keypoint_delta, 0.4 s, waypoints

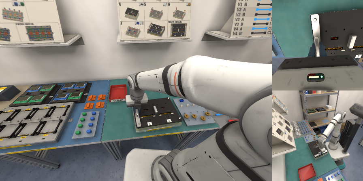R 2 464 319, -1 100 0, 99 1 16, 13. Base. Camera 549, 0 68 73, 100 0 0

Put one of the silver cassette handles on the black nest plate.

R497499501514500500489500496 B501500500
